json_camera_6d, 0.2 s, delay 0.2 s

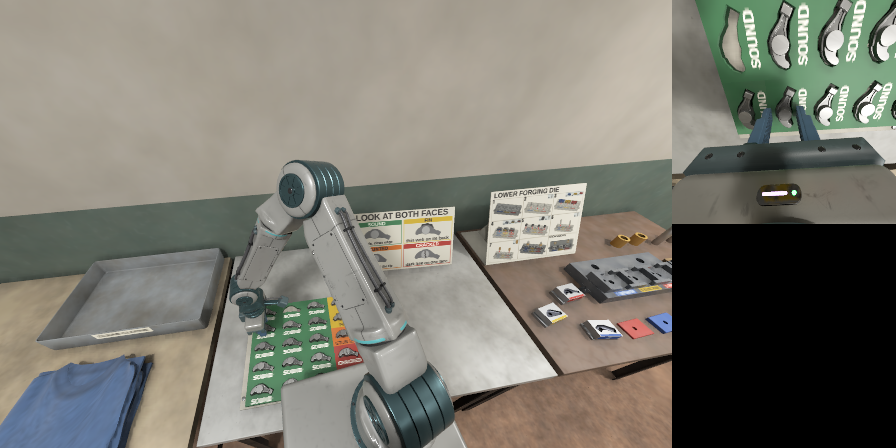R -235 331 758, 1 73 68, 17 67 -72, 34. Base. Camera 787, 0 -73 -68
{"arm": {"position": [-0.235, 0.331, 0.758], "rotation": [0.985, -0.121, 0.123, 0.172, 0.669, -0.723], "gripper": 0.034}, "base": [0.000, 0.000, 0.000]}

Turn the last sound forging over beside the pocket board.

{"arm": {"position": [-0.235, 0.323, 0.750], "rotation": [0.985, -0.120, 0.123, 0.172, 0.669, -0.723], "gripper": 0.034}, "base": [0.000, 0.000, 0.000]}
